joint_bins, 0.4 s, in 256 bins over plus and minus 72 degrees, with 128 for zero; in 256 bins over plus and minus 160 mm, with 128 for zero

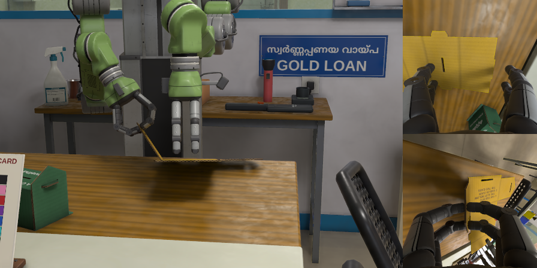R joints -10 -13 38 107 158 135 59, 461 -12 90, 25 52 -82, -15 86 49, 0, tips 17 -13 129, 18 2 127, -18 2 127, -18 -13 128. L joints -10 53 26 29 44 -127 -125, 708 97 129, 10 0 -100, 100 0 10, 126, tips 18 74 147, 18 -74 146, -18 -74 147, -18 74 147. Torso joints 617. Base. Camera 1882 119 442, -97 1 -25, 1 100 -1

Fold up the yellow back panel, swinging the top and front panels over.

128 128 128 129 129 127 128 0 128 128 128 128 128 128 128 128 128 128 128 128 128 131 124 126 127 130 126 255 128 128 128 128 128 128 128 128 128 128 128 128 128 128 128 128
